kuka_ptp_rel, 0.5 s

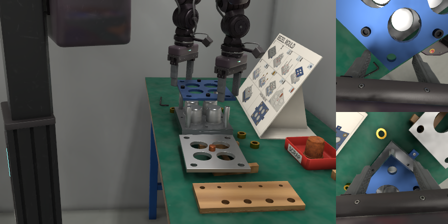R joints 104 16 -122 97 -62 10 55, 462 -60 135, -1 -1 -100, -91 -42 1, 75. L joints 97 36 -113 114 -71 -3 102, 403 133 133, -1 1 -100, -90 -44 0, 74. Torso joints 773. Base. Camera -187 -949 488, 42 83 -36, 90 -44 4

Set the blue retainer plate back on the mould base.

R: PTP_REL {A1 -1.10, A2 -0.14, A3 -0.78, A4 -0.83, A5 0.73, A6 -0.70, A7 -1.16}
R: GRIP(69.2)
L: PTP_REL {A1 -1.31, A2 -1.25, A3 -0.35, A4 -1.08, A5 0.35, A6 -0.89, A7 0.81}
L: GRIP(69.1)
